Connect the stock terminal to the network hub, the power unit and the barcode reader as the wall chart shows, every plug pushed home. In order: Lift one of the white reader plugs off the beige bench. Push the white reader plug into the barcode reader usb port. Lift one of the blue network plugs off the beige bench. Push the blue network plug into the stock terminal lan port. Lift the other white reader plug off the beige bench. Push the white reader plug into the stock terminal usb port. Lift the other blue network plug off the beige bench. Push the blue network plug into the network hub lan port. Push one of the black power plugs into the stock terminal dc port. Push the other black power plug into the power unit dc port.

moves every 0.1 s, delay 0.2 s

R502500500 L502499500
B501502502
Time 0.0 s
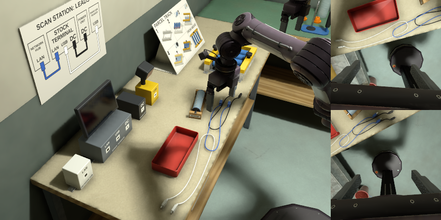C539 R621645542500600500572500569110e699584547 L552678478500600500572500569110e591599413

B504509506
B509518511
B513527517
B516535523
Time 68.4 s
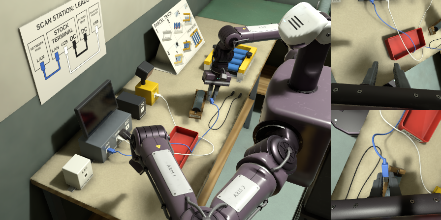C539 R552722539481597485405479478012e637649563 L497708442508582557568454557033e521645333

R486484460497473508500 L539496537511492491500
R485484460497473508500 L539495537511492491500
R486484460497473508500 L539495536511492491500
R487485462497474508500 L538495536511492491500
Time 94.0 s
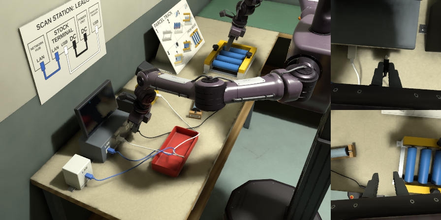C539 R581703621475597507527500596031e664631647 L472743514477597511544500590010e539653456

hold
hold
L500499500
L499499501500499500500
L498499502
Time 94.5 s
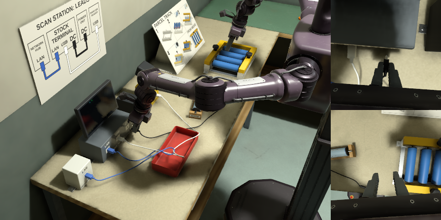C539 R581703621475597507527500596031e664631647 L472743514477597511544500590010e539653456

L497499503
L496499503
L496499502
L496499501
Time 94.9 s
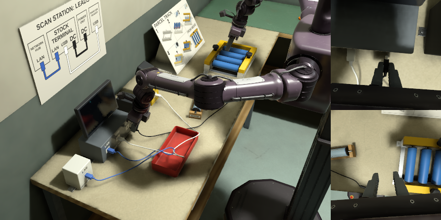C539 R581703621475597507527500596031e664631647 L471743515477597511543500590010e539653458

L496499501
L497499502
L495499502
L494499503
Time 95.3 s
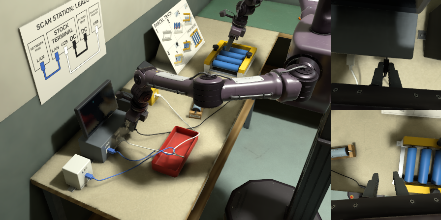C539 R581703621475597507527500596031e664631647 L469742516477597511543500590010e539653461

L493499503
L492499504
L490499504
L489499505
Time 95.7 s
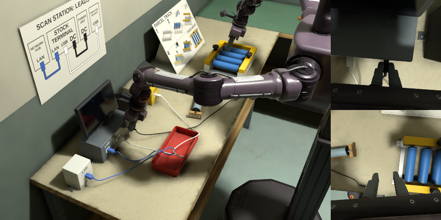C539 R581703621475597507527500596031e664631647 L468742517478597510543500590010e538653464

L489499505
L488499505
L486499506502499503500
L500501500500500500500
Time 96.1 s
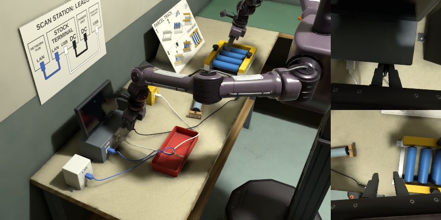C539 R581703621475597507527500596031e664631647 L467743517480597510544500590010e538654467

L500501499
hold
hold
hold
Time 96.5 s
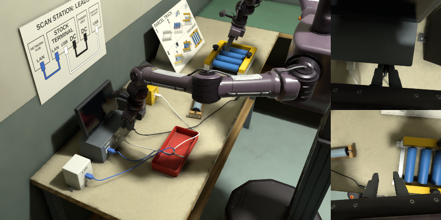C539 R580703621475597507527500596031e664631647 L467742517481598509544500590010e538654468

hold
L501499499500500500500
hold
hold
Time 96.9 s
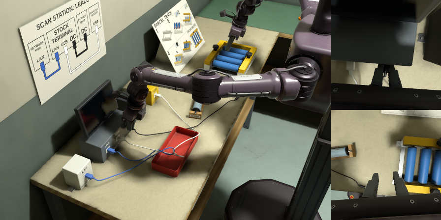C539 R581703621475597507527500596031e664631647 L467742517480598509544500590010e538654467

hold
L502499499
hold
hold
hold
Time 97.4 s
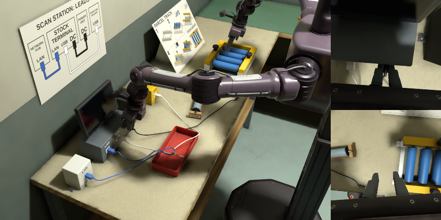C539 R581703621475597507527500596031e664631647 L467742517480598509544500590010e538654467

L502499499500500500517
hold
hold
hold
hold
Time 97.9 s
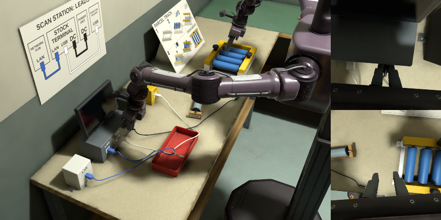C539 R581703621475597507527500596031e665631647 L467743517480598509544500590016e538654466

hold
L501497499
L503487498501501501500
L506474498501503501500
L511463498500505500500
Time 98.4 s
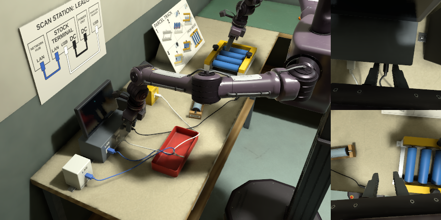C539 R581703621475597507527500596031e664631647 L467742517480598509544500590027e538654466

L518458501500508500500
L529467509500512500500
L540481518500515500500
L545493523500517500500e503494491
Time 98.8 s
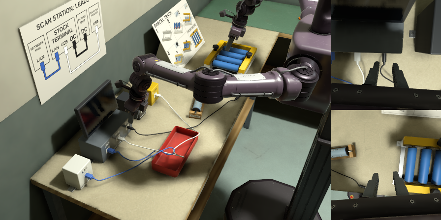C539 R581703621475597507527500596031e664631647 L472728517480597512551500586027e539647459

L545499525500518500500e502496495
L546502526500518500500e500500500
L547503526501518500500e499501503
L547503525501518499500e499499504
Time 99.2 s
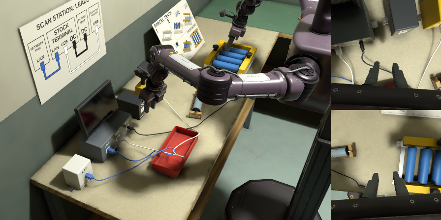C539 R581703621475597507527500596031e664631647 L490723526483597516571500571027e541644453

L546502524500517499500
L546501525500517500500
L546502525501518500500
L546503525501518500500
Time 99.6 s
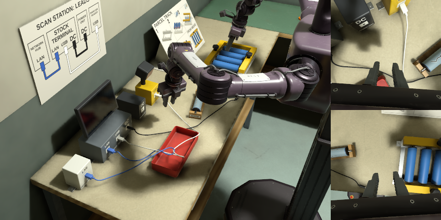C539 R581703621475597507527500596031e664631647 L513724539489597521589500546027e540644455

L546502525500517500500
L546502524500517500500e496499522
L546502524501518500500e497498523
L546502524501518500500e498498527
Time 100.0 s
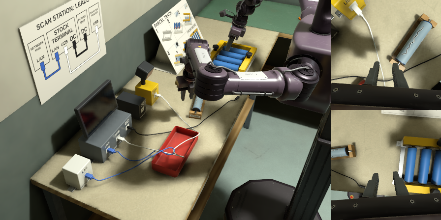C539 R581703621475597507527500596031e664631647 L530725549494597523597500524027e539644461

L546502524500517500500
L546502524500517499500
L546502524501518499500
L546502524501518500500
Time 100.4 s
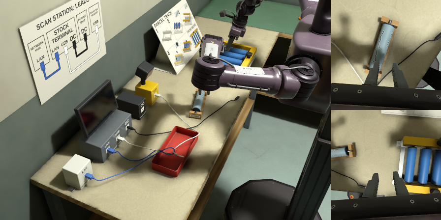C539 R581703621475597507527500596031e664631647 L551727561500597524600501497027e538643473

L546502523500518500500e506499539
L546502523500517500500e508499539
L545502523501517500500e510499537
L541507521501517500500
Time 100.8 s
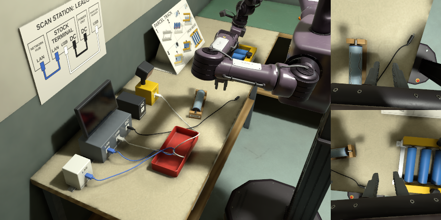C539 R581703621475597507527500596031e664631647 L571728572507597524595500470027e540644489

L535514517501516500500
L523522510501513500500
L510528504501509500500
L503529499500507500500
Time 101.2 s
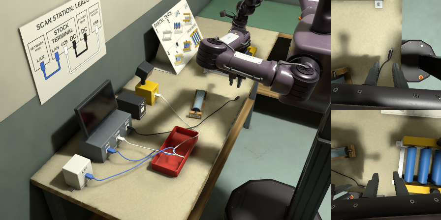C539 R581703621475597507527500596031e664631647 L589732582513597521584501446027e545645505

L501525498500505500500
L500514499501503500500
L500504499
hold
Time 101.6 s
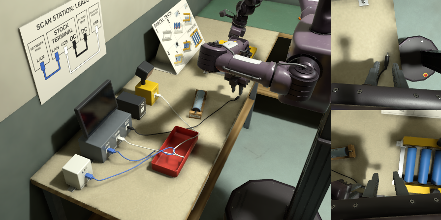C539 R581703621475597507527500596031e664631647 L592744583515597520577501437027e546652509

L501499498
hold
hold
hold
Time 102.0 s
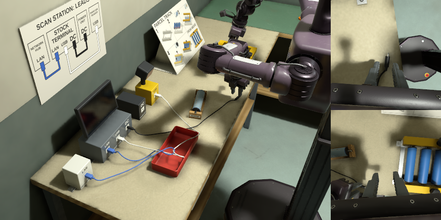C539 R581703621475597507527500596031e664631647 L592745583516597520577501436027e546652509

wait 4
L502506498500501500500
L503513498499503499500
L503516499
L502514501
L502508500
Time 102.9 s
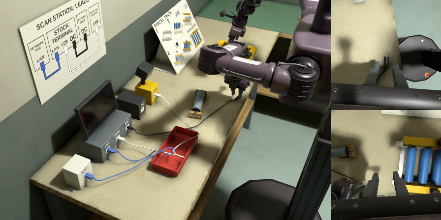C539 R581703621475597507527500596031e664631647 L592748583517597519575500434027e546654509

L501502499
hold
L501499499501500500473
hold
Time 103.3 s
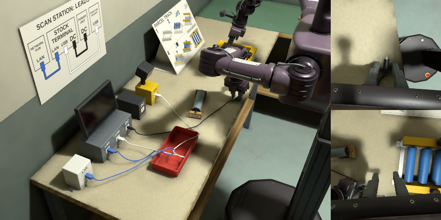C539 R581703621475597507527500596031e664631647 L593752583517597519575500434027e547657510

hold
hold
hold
hold
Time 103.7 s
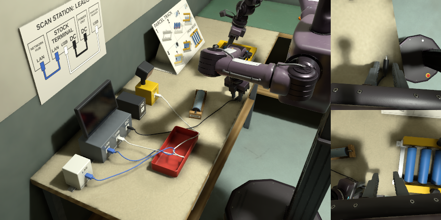C539 R581703621475597507527500596031e664631647 L593752583517597520575500434027e547657510

hold
hold
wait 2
L500486499e499490501
L500471499500498500500e499480498
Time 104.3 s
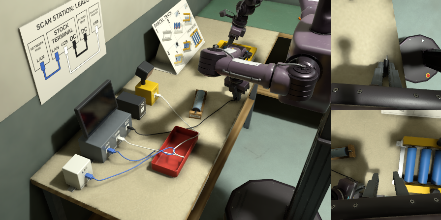C539 R581703621475597507527500596031e664631647 L593752583517597520575500434011e547657510

L500458498500497500500
L499451497500496500500
L493451492500493500500
L486455484499489500500
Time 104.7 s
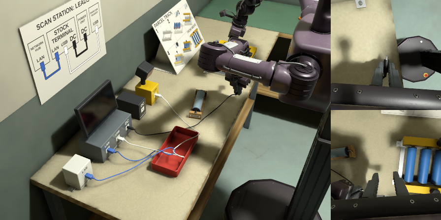C539 R581703621475597507527500596031e664631647 L593738583516597520577500436011e546647507

L478466475499484500500
L470479467500481500500e489490459
L465489463500479500500e489495453
L464493461500478500500e492501453
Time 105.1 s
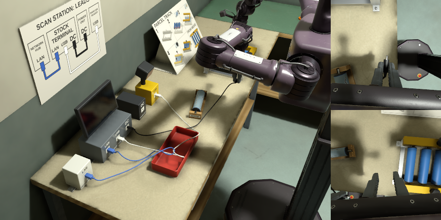C539 R581703621475597507527500596031e664631647 L587722577513597522587500450011e542641498

L464495461500479500500e495501452
L464496462500479500500e499501453
L462497464500478500500e502502455
L460498466500477500500
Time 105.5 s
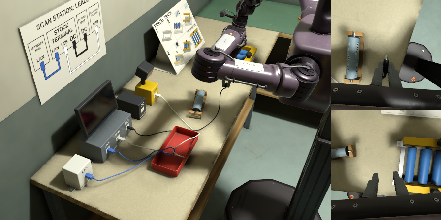C539 R581703621475597507527500596031e664631647 L571718561505596526598500480011e539640476

L456499472499476500500
L452501477499476500500e506497477
L450502485500476501500e505493486
L449503492500476501500e502495496
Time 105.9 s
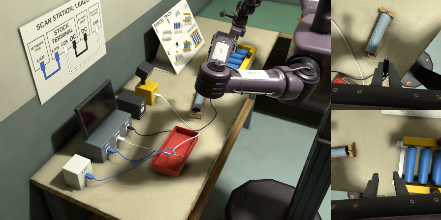C539 R581703621475597507527500596031e664631647 L552717546496597526599500516011e540641457

L448504497500476500500
L447504500500476501500
L448505500500476501500
L449506500500477501500
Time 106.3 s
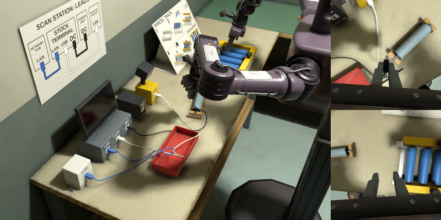C539 R581703621475597507527500596031e664631647 L529719542487597522586500551011e541640454

L449506501500477501500e495503523
L451507501500478501500e495504527
L458514502500482501500e496508525
L467522503500487501500e496513526
